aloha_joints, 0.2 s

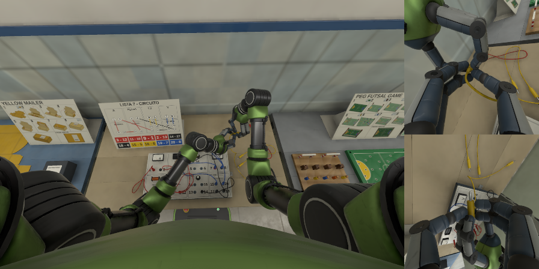R joints -1 11 109 20 -106 164, 468 -176 207, -41 2 -91, -80 -50 35, 11, tips 0 -15 129, 12 13 130, -12 12 130. L joints -34 -4 108 42 -72 19, 463 -160 212, 64 -69 -34, -73 -41 -55, 0, tips 0 7 143, 12 -13 146, -12 -3 142. Torso joints 716. Base. Head 0 62. Camera 96 0 905, 47 0 -88, 0 -100 0
[-0.600, -0.076, 1.884, 0.732, -1.257, 0.338, 0.00, 0.000, 0.007, 0.143, 0.012, -0.013, 0.146, -0.012, -0.003, 0.142, -0.011, 0.186, 1.905, 0.356, -1.858, 2.858, 0.08, 0.000, -0.015, 0.129, 0.012, 0.013, 0.130, -0.012, 0.012, 0.130, 0.716, 0.000, 0.000, 0.000, 0.000, 1.082]

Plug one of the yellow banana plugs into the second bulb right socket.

[-0.600, -0.074, 1.883, 0.732, -1.260, 0.339, 0.00, 0.000, 0.001, 0.140, 0.012, 0.001, 0.141, -0.012, -0.005, 0.143, -0.011, 0.184, 1.905, 0.355, -1.856, 2.857, 0.15, 0.000, -0.019, 0.129, 0.012, 0.018, 0.130, -0.012, 0.018, 0.130, 0.716, 0.000, 0.000, 0.000, -0.001, 1.082]
